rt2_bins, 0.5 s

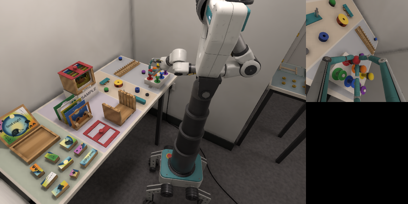R 285 -382 913, 59 -47 -66, -28 -88 38, 22, tips 0 -18 199, 10 7 199, -18 11 199. Base. Camera 180 680 1595, 5 -74 -68, -99 -11 4

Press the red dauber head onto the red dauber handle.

0 129 127 123 128 128 128 245 128 133 125 122 125 125 135 125 124 128 128 128
